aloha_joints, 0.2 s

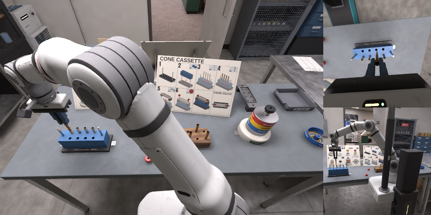R joints -56 33 81 0 67 59, 398 498 206, 0 0 -100, 5 100 0, 10. Torso joints 553. Base. Camera 3 146 684, 68 -4 -73, -6 -100 0
[-0.976, 0.568, 1.408, -0.004, 1.168, 1.024, 0.09, 0.553, 0.000, 0.000, 0.000]

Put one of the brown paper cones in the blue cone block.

[-0.994, 0.627, 1.324, -0.002, 1.188, 1.041, 0.08, 0.553, 0.000, 0.000, -0.001]
